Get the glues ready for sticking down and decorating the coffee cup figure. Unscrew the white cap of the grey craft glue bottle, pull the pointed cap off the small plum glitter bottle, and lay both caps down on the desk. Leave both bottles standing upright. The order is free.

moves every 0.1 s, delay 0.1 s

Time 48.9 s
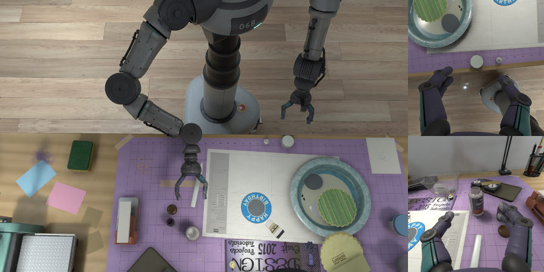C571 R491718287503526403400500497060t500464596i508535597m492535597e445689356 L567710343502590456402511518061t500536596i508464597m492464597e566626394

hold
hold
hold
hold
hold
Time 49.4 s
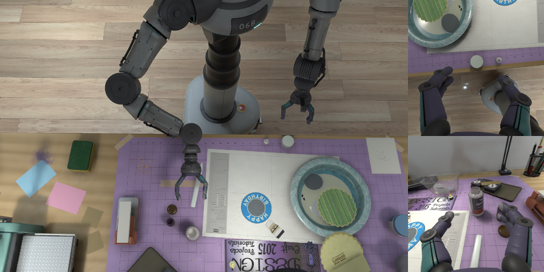C571 R491718287503526403400500497060t500464596i508535597m492535597e445689356 L567710343502590456402511518061t500536596i508464597m492464597e566626394

hold
hold
hold
hold
hold
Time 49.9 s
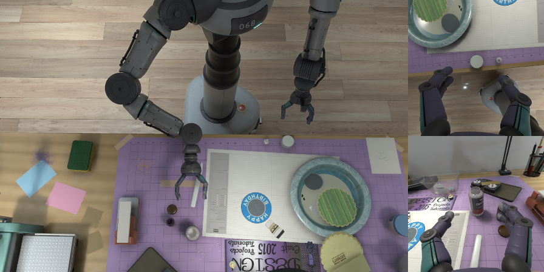C571 R491718287503526403400500497060t500464596i508535597m492535597e445689356 L567710343502590456402511518061t500536596i508464597m492464597e566626394

done
